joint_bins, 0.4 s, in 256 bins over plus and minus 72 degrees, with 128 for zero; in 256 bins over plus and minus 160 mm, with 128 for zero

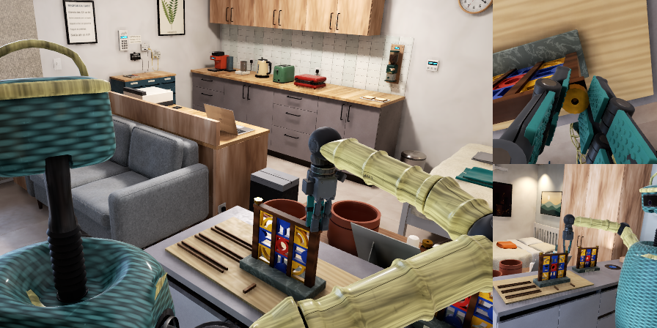R joints 135 65 59 112 110 94 109, 634 -382 255, -1 0 -100, -91 -41 1, 21. Torso joints 690. Base. Camera -429 -320 821, 93 12 -36, 15 -99 4

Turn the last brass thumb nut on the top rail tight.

130 128 126 128 129 127 175 0 128 128 128 128
